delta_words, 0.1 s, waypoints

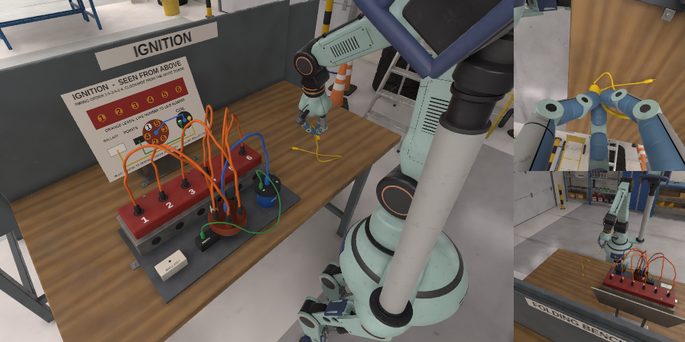R 195 539 750, 21 97 12, -42 -2 91, 1, tips 0 -8 146, 8 4 148, -8 4 147. Base. Camera 1621, 0 69 72, 100 -1 0

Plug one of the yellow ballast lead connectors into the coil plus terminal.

R left 46 down 50 near 38 tipaway 4 ccw 1 tipleft 10 close 1t500506497i491495494m508496495 B500500500
